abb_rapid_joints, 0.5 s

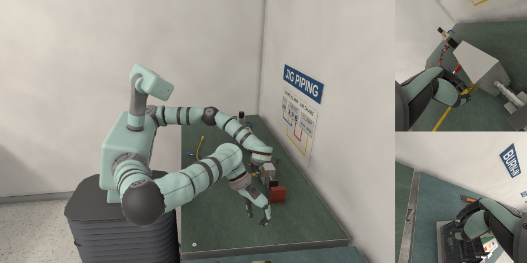R joints 131 99 -109 126 -140 103 -114, 491 -365 214, -1 0 -100, 71 -70 0, 25, tips 13 20 105, 17 58 105, 3 58 105. L joints 114 14 -111 49 -120 120 -76, 607 59 58, -1 0 -100, 4 -100 0, 10, tips 13 -27 104, 18 -49 105, 3 -50 105. Torso joints 143. Base. Camera 316 -907 781, 2 90 -44, 100 -5 -5
T_ROB_R: MoveAbsJ [131.3,98.6,-108.7,126.4,-140.3,102.6,-114.5], vmax, fine, tool0;
T_ROB_R: g_MoveTo 24.8;
T_ROB_R: Set_thumb [12.7,20.5,104.7];
T_ROB_R: Set_index [17.5,58.0,105.0];
T_ROB_R: Set_middle [3.5,57.7,105.1];
T_ROB_L: MoveAbsJ [114.0,13.6,-111.2,48.8,-120.2,120.5,-75.8], vmax, fine, tool0;
T_ROB_L: g_MoveTo 9.7;
T_ROB_L: Set_thumb [13.1,-27.5,104.0];
T_ROB_L: Set_index [17.9,-49.4,105.3];
T_ROB_L: Set_middle [3.1,-50.2,104.8];
Set_torso [142.9];
Set_base [0.0,0.0,0.0];

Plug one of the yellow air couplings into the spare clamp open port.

T_ROB_R: MoveAbsJ [131.3,98.7,-108.7,126.5,-140.3,102.7,-114.5], vmax, fine, tool0;
T_ROB_R: g_MoveTo 24.4;
T_ROB_R: Set_thumb [12.3,20.9,104.3];
T_ROB_R: Set_index [17.6,58.2,104.9];
T_ROB_R: Set_middle [3.5,58.0,105.8];
T_ROB_L: MoveAbsJ [114.4,14.8,-110.8,51.7,-120.2,120.5,-73.9], vmax, fine, tool0;
T_ROB_L: g_MoveTo 0.0;
T_ROB_L: Set_thumb [15.7,-41.2,99.2];
T_ROB_L: Set_index [17.3,-40.9,102.3];
T_ROB_L: Set_middle [3.4,-46.4,102.9];
Set_base [0.1,-0.1,0.0];
